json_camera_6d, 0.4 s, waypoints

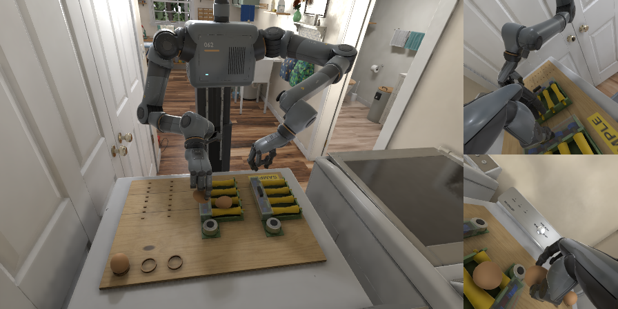R -91 117 719, -7 96 28, 30 29 -91, 21, tips 16 20 124, 26 70 125, 6 45 64, -13 42 57. L 103 37 818, -7 84 54, 98 -6 21, 24, tips 17 -26 124, 25 -67 125, 6 -67 124, -13 -41 66. Base. Camera 1546, 5 -83 -55
{"right": {"position": [-0.091, 0.117, 0.719], "rotation": [0.952, -0.023, 0.305, 0.298, 0.289, -0.910], "gripper": 0.021, "thumb": [0.016, 0.020, 0.124], "index": [0.026, 0.070, 0.125], "middle": [0.006, 0.045, 0.064], "ring": [-0.013, 0.042, 0.057]}, "left": {"position": [0.103, 0.037, 0.818], "rotation": [-0.209, -0.536, 0.818, 0.975, -0.056, 0.213], "gripper": 0.024, "thumb": [0.017, -0.026, 0.124], "index": [0.025, -0.067, 0.125], "middle": [0.006, -0.067, 0.124], "ring": [-0.013, -0.041, 0.066]}, "base": [0.000, 0.000, 0.000]}

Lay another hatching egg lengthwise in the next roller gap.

{"right": {"position": [-0.052, 0.093, 0.770], "rotation": [0.965, -0.239, 0.111, 0.185, 0.316, -0.930], "gripper": 0.006, "thumb": [0.019, 0.031, 0.122], "index": [0.025, 0.061, 0.123], "middle": [0.006, 0.044, 0.065], "ring": [-0.013, 0.042, 0.057]}, "left": {"position": [0.103, 0.037, 0.818], "rotation": [-0.210, -0.536, 0.818, 0.975, -0.056, 0.213], "gripper": 0.024, "thumb": [0.017, -0.026, 0.124], "index": [0.025, -0.068, 0.125], "middle": [0.006, -0.066, 0.124], "ring": [-0.013, -0.041, 0.066]}, "base": [0.000, 0.000, -0.001]}
